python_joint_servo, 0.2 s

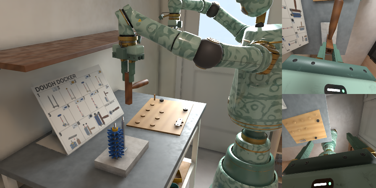R joints 134 23 -107 81 -95 116 -165, 495 -120 361, 0 0 -100, 0 -100 0, 110. L joints 113 58 -86 67 145 -143 139, 515 485 306, 0 4 -100, -96 27 1, 20. Torso joints 341. Base. Camera 179 1216 552, 34 -87 -36, -93 -36 -1
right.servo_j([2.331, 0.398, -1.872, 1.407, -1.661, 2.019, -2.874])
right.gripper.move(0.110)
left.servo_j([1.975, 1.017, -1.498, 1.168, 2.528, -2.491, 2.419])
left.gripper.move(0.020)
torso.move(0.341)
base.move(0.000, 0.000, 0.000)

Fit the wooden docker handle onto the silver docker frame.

right.servo_j([2.332, 0.398, -1.872, 1.407, -1.661, 2.020, -2.874])
left.servo_j([1.977, 0.997, -1.490, 0.970, 2.476, -2.490, 2.371])
left.gripper.move(0.009)
